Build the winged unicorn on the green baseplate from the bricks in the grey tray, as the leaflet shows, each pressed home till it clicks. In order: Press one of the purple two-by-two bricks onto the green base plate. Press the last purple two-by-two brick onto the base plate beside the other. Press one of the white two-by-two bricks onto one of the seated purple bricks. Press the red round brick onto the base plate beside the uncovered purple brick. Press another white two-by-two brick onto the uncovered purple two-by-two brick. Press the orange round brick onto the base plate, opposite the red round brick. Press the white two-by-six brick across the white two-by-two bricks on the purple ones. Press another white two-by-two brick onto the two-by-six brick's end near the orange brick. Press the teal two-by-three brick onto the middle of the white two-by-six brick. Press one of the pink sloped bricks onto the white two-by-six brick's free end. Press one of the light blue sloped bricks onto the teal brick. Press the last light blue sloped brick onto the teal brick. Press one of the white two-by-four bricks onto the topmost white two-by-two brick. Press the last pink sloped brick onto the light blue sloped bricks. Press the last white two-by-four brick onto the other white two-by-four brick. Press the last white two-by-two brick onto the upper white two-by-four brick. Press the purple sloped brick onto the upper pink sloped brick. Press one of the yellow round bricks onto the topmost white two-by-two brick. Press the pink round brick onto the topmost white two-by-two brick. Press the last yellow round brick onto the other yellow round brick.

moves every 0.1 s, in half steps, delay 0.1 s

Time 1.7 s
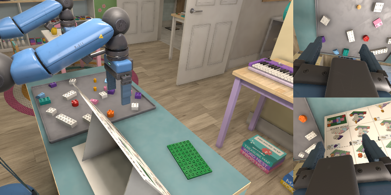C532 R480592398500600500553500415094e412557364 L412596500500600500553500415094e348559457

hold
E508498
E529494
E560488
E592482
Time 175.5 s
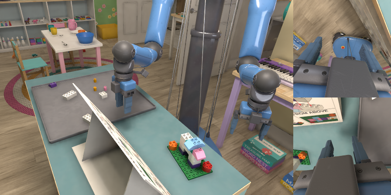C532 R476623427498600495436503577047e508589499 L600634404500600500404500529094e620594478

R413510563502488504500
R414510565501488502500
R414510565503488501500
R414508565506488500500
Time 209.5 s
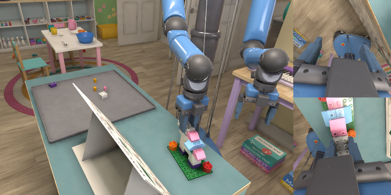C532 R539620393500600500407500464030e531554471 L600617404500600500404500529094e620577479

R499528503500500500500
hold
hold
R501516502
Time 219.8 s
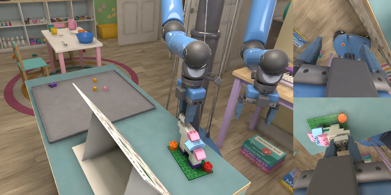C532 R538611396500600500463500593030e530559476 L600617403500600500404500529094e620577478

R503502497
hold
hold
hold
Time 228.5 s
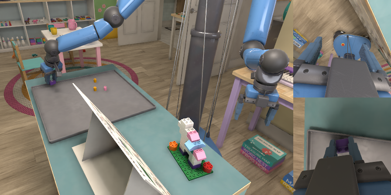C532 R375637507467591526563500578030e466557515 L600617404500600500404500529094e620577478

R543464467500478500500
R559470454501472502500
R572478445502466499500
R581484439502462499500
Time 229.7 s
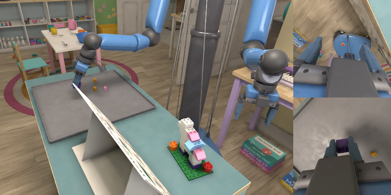C532 R424623469457590496489499599030e510578523 L600617404500600500404500529094e620577478

R582486436499462498500
R583486438500462500500
R585486437500462500500
R584484436499464498500
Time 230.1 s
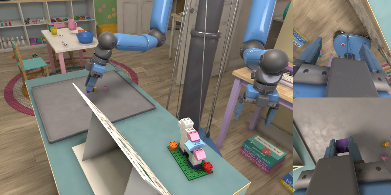C532 R443620455460590484461499592030e517579525 L600617404500600500404500529094e620577478

R585484437499464498500
R583484438499462498500
R583486438499462498500
R583486438500462500500
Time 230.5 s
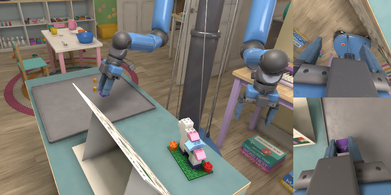C532 R461617442467591474436500577030e519580525 L600617404500600500404500529094e620577478

R585484437500462500500
R585484437499462498500
R585484437499462498500
R585486439499462498500
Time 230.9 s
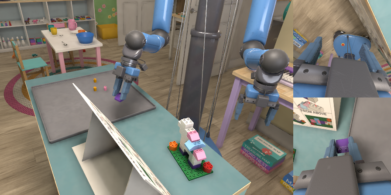C532 R480613428476591465417499555030e520579521 L600617404500600500404500529094e620577478

R585484439499464498500
R585484439500464500500
R584484440500462500500
R584484442499462498500
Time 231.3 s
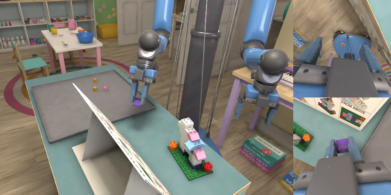C532 R499610414487591460404499530030e520578513 L600617404500600500404500529094e620577478

R586484441499462498500
R586484441500462500500
R586484441500462500500
R586484441499464498500
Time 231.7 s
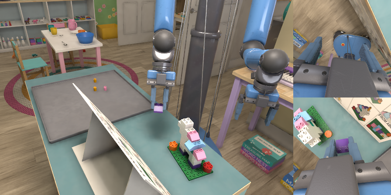C532 R519607401499591458400499501030e523574502 L600617404500600500404500529094e620577478

R584486442499464498500
R583490445499464498500
R578494449500466500500
R561504460498472501500
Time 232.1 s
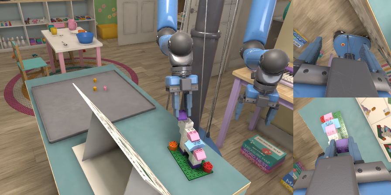C532 R537605388511591460404500474030e527569490 L600617404500600500404500529094e620577478

R541514474497480499500
R521512487499488498500
hold
hold
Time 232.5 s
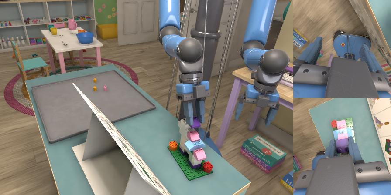C532 R543607384515591461407500464030e528566486 L600617404500600500404500529094e620577478

hold
hold
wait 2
R499512503
R500524504500502500500
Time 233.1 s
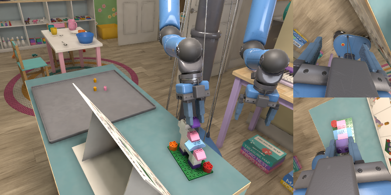C532 R543607384515591461407500464030e528567486 L600617404500600500404500529094e620577478

R498524505
R498520505
R499516503
R501510502
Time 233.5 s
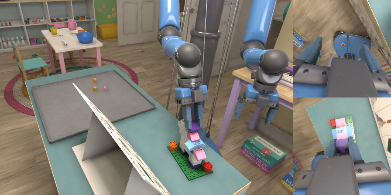C532 R543612385515591460406500465030e528567488 L600617404500600500404500529094e620577478

R501508502
R500510500
R500514500
R500520500
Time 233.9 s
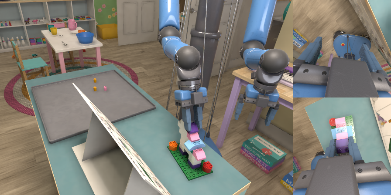C532 R543613385515591460406500465030e528567488 L600617404500600500404500529094e620577478

R500522500
hold
hold
R498512501
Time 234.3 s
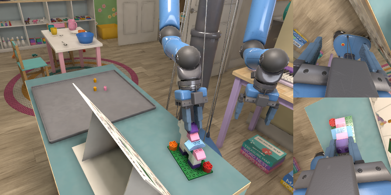C532 R543613385514590459406499465030e528567488 L600617404500600500404500529094e620577479

R498506501
R500504500
hold
R501504502
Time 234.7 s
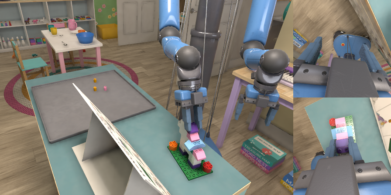C532 R543613385515591460406500465030e528568488 L600617404500600500404500529094e620577478

hold
hold
R501506502
hold
hold
hold
R501504502
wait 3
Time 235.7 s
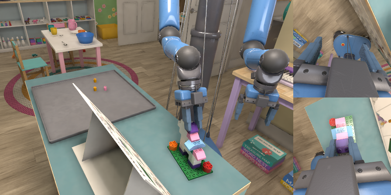C532 R543613385515590460406499465030e528568488 L600617404500600500404500529094e620577478

R501506502
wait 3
R501508502
hold
hold
R502508504
R503508503
R503508501
R502508499
R500508500
R499508498
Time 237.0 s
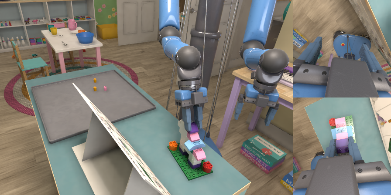C532 R543613386515590460406499465030e528568488 L600617404500600500404500529094e620577479

R497508499
hold
R496508502
hold
R497508503
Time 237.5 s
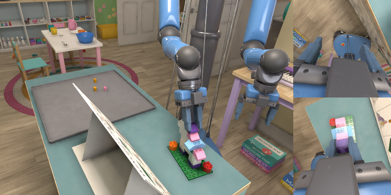C532 R543613386515590460407500464030e528568488 L600617404500600500404500529094e621577479

hold
R500508504
hold
R502508504
R503508503
R505508502
R504508500
